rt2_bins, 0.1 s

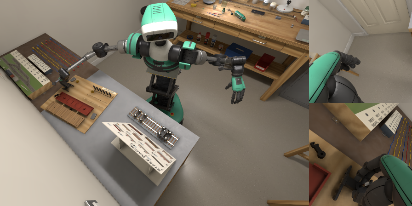R 429 -757 874, 0 -1 -100, -15 -99 1, 13, tips 15 33 124, 23 61 125, 6 61 125, -10 40 63, -21 39 57. L 240 539 1029, 0 0 -100, -90 -43 1, 96, tips 15 12 123, 21 -106 124, 4 -106 125, -13 -107 122, -28 -104 102. Base. Camera 927 305 1826, -50 -23 -84, -34 94 -5

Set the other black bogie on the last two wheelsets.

0 128 132 135 128 128 132 255 128 128 128 128 128 128 128 128 128 128 128 127 128 129 127 128 128 128 128 128 128 0 128 128 128 128 128 128 128 128 128 128 128 128 128 128 128 128 128 128
